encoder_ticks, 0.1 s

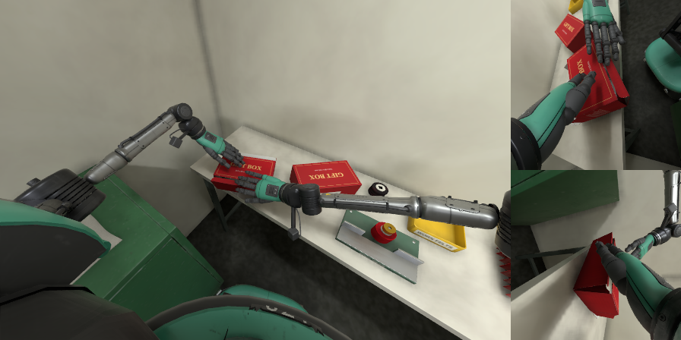R joints 78 26 -113 99 5 -19 28, 455 90 832, 59 17 -79, -10 99 14, 30, tips 55 104 74, 27 144 97, 1 153 102, -16 144 98, -40 124 84. L joints 42 48 -35 80 81 -81 -66, 503 300 874, -1 16 -99, -20 97 16, 29, tips 55 -104 74, 26 -143 97, 4 -153 102, -18 -145 97, -40 -123 86. Torso joints 301. Base. Head 15 45. Camera 106 21 1354, 63 19 -75, 26 -96 -2
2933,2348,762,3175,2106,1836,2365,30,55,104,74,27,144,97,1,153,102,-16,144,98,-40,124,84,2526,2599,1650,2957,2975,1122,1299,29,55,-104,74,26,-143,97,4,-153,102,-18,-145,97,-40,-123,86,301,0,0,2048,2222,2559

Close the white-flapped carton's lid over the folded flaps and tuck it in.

3003,2316,702,3166,2156,1836,2338,15,55,104,74,26,144,97,7,144,111,-17,145,97,-40,124,84,2534,2593,1633,2952,2952,1111,1306,14,55,-104,74,26,-143,96,9,-140,114,-18,-145,97,-40,-123,85,301,0,0,2048,2222,2559
